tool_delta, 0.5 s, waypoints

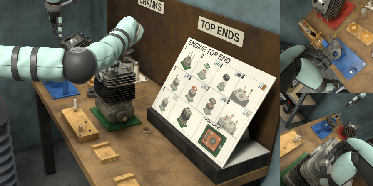R -93 482 1146, 0 100 0, -57 0 82, 6, tips 15 26 90, 15 53 92, 5 37 62. L -328 430 1402, 19 91 -38, 42 -42 -80, 32, tips 13 -16 105, 20 -61 105, 5 -62 105. Base. Camera 1477, 1 44 90, 100 -2 0

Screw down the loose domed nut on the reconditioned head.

R500501500500500521494t500505497i501491495m500500497 L500499500500501500501t500500500i500500500m500500500 B500500500
